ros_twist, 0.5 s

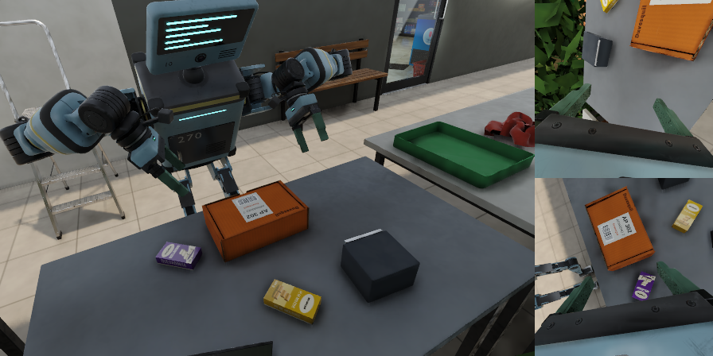R 565 -168 214, 9 49 -86, 99 -17 1, 110. L 566 205 203, 64 0 -77, -77 1 -64, 110. Base. Camera 1186 -231 572, -76 35 -54, 45 89 -6

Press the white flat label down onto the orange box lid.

finished: true
